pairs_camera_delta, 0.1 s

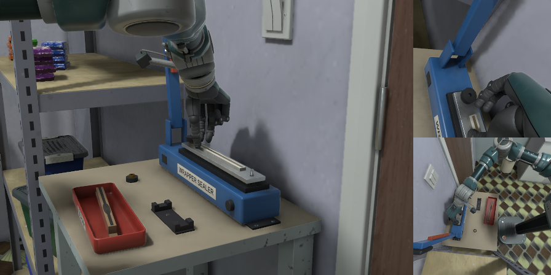R -11 2 992, 0 97 25, 29 -24 92, 32, tips 15 23 124, 23 69 125, 6 71 125, -10 40 66, -21 39 59. Base. Camera 350, -1 -97 -26

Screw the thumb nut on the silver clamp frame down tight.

position x=+0 y=+0 z=+1 grip=+1 thumb thumb_x=+0 thumb_y=+1 thumb_z=+0 index index_x=+0 index_y=+2 index_z=+0 middle middle_x=+0 middle_y=+0 middle_z=+0 ring ring_x=+0 ring_y=+0 ring_z=-1 little little_x=+0 little_y=+0 little_z=+0
